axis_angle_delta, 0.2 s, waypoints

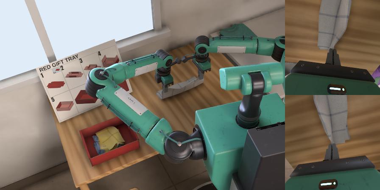R 594 -22 827, -1 0 -100, 98 20 -1, 2. L 556 182 828, 1 0 -100, -98 -21 -1, 2. Base. Camera -599 426 2040, 69 -7 -72, -20 -97 -9

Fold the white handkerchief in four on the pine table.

right position: -1.5 -0.4 -1.4; rotation: 0.35 0.74 0.58 0.1; gripper: 0.0
left position: -1.6 -0.3 -1.4; rotation: 0.17 0.99 -0.03 0.1; gripper: 0.0
